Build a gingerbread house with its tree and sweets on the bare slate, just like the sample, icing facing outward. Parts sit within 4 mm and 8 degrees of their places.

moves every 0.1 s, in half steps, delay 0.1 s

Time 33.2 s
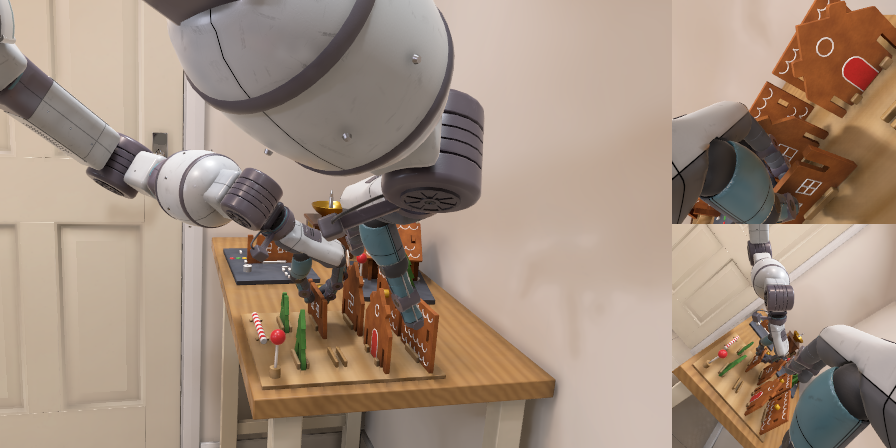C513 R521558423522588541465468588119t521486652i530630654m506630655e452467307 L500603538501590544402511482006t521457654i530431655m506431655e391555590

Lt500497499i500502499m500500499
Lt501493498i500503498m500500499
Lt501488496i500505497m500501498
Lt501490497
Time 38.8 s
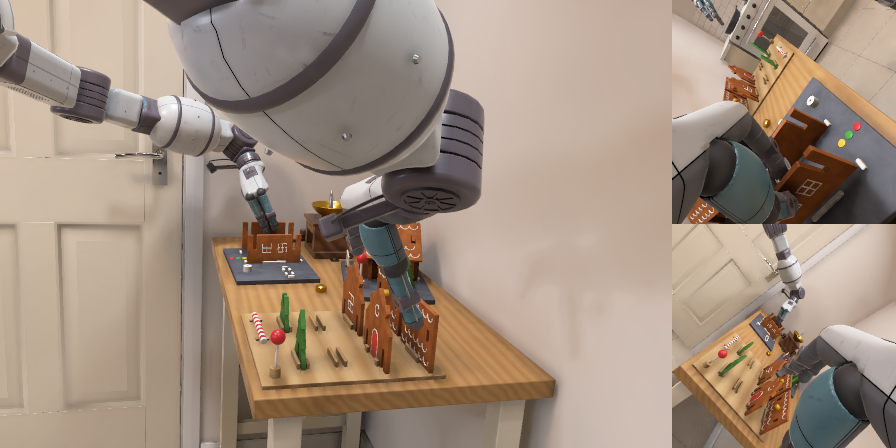C513 R521558423522588541465468588119t521486652i530630654m506630655e452467307 L464599658541591503478506597003t521456653i529432655m506432654e361520614

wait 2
L501502502
L501504502
L500506500499498498500
L500508500
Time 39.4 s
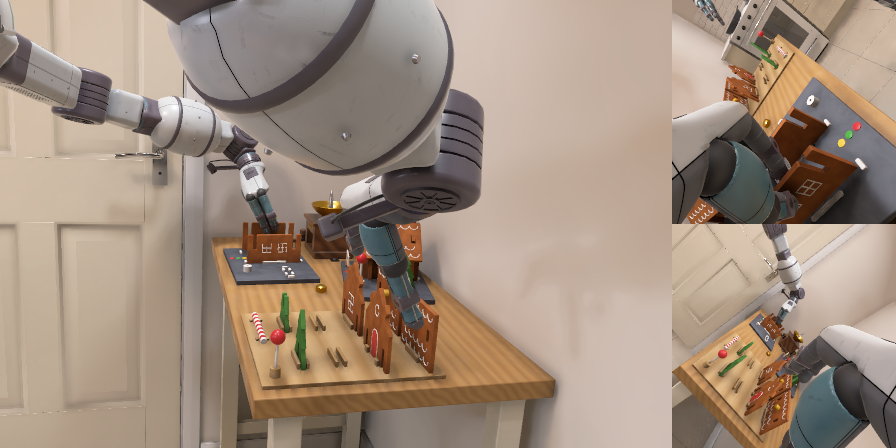C513 R521558423522588541465468588119t521486652i530630654m506630655e452467307 L464600658541591503478506597003t521456653i529432655m506432654e361521614

L500512500
L502510499
L500508500e503496500
hold
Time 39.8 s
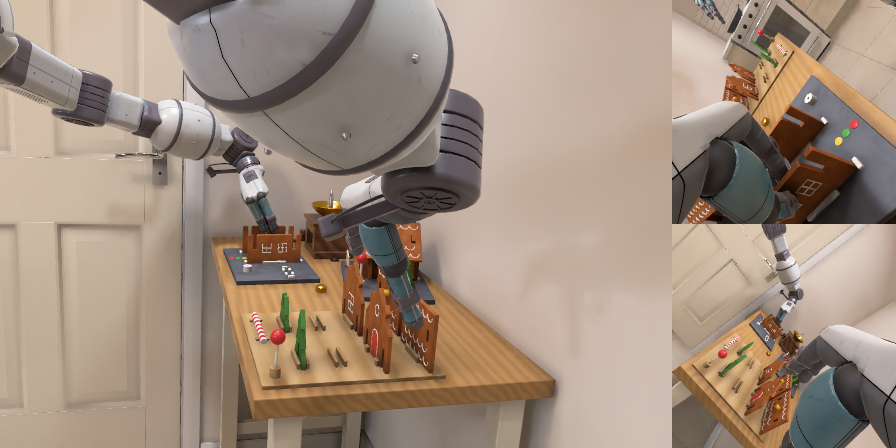C513 R521558423522588541465468588119t521486652i530630654m506630655e452467307 L464602658541591503477507597003t521456653i529432655m506432654e362521613

hold
hold
hold
Lt501495499i500503499m500501500
Lt501500500i500501500m500501500
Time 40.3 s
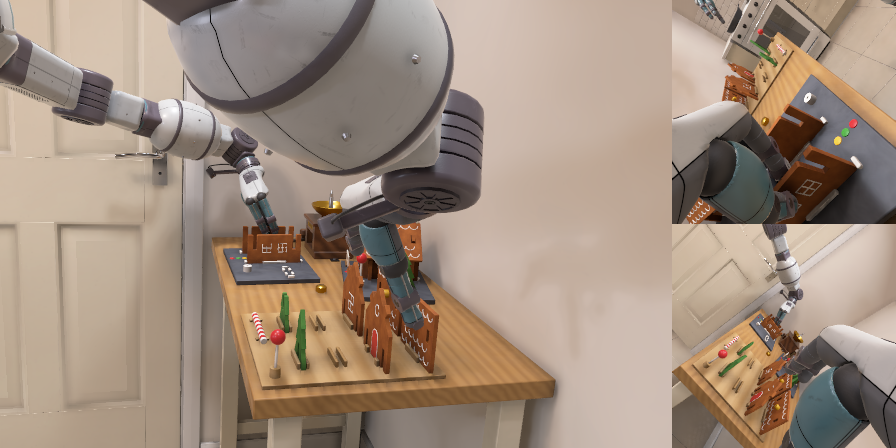C513 R521558423522588541465468588119t521486652i530630654m506630655e452467307 L464602658541591503477507597007t521458653i529431655m506431654e362521614

Lt500501500i500499500m500499500
hold
Lt500501500i500499500m500498500
Li500498500
Lt500505500i500494500m500495500
Lt500506500i500491500m500492500
hold
